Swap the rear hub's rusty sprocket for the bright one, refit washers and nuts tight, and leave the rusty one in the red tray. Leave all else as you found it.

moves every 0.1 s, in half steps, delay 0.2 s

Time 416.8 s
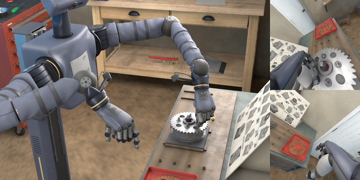C528 R484680502500600500591500458056t515499625i515595626m506544574r490540565l478539559e387650485 L556719581500600500494500600006t517468607i519440608m507455563r490457556l478458551e534651679

Lt501500500i499500500r500501500l500501500
Lt501502500i499498500
Lt501504501i500497500
L500496500t500505500i500494500m500500501r500500501l501500501
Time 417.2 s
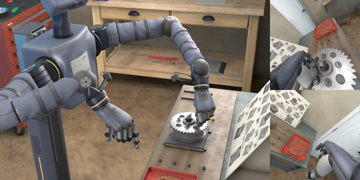C528 R484680502500600500591500458056t515499625i515595626m506544574r490540565l478539559e387650485 L556719581500600500494500600008t518469607i518439608m507455563r490458556l478459551e534651679

L500488500t499506501i499492500m500501505r500502503l501501504
L500472500t499504499i499494500m500501506r500501506l501501503
L498456501m500500506r500501504l501502505e496474506
L498442501m500500506r500500503l501501504e495466504
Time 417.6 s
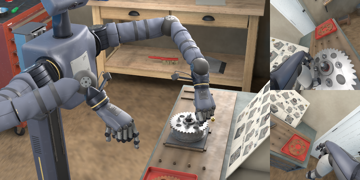C528 R484680502500600500591500458056t515499625i515595626m506544574r490540565l478539559e387650485 L556716581500600500493500600017t517475607i517431608m507456567r490460559l478460554e534650679

L500436500m500500505r500500502l500501504
L500446500r500500502l500500502
L501466502500500500500m500500502r500500502l500500502
L500482500r500500502
